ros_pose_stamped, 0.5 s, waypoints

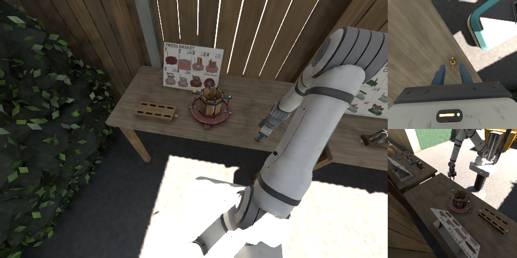R 501 -117 58, 0 1 -100, -88 47 0, 35. Base. Camera -7 165 784, 54 12 -83, 22 -98 0
pose: {position: {x: 0.5009, y: -0.1171, z: 0.0584}, orientation: {x: -0.514, y: 0.858, z: 0.002, w: 0.003}}
gripper: {position: 0.0350}
base: {forward: 0.0000, left: 0.0000, turn_left: 0.000}

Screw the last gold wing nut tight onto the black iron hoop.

pose: {position: {x: 0.5017, y: -0.1136, z: 0.0120}, orientation: {x: -0.518, y: 0.855, z: -0.004, w: 0.002}}
base: {forward: -0.0001, left: 0.0000, turn_left: 0.000}
